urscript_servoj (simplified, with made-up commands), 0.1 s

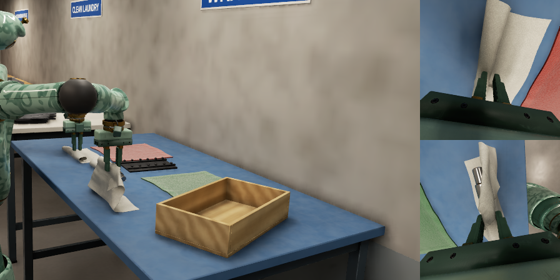R joints 122 65 -115 124 -115 97 -63, 420 -292 108, 0 0 -100, -100 0 0, 25. L joints 78 59 -73 107 113 -109 -9, 484 303 38, 1 0 -100, 100 -1 1, 14. Torso joints 259. Base. Camera -99 -1630 496, 54 82 -20, 84 -54 6
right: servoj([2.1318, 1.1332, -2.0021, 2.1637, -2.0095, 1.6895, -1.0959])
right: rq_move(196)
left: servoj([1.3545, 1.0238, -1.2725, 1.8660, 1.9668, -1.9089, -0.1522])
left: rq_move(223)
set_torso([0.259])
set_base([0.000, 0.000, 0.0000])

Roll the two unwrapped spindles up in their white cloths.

right: servoj([2.1642, 1.0898, -1.9819, 2.0870, -1.9720, 1.7287, -1.1531])
right: rq_move(255)
left: servoj([1.3515, 1.0243, -1.2717, 1.8657, 1.9631, -1.9049, -0.1550])
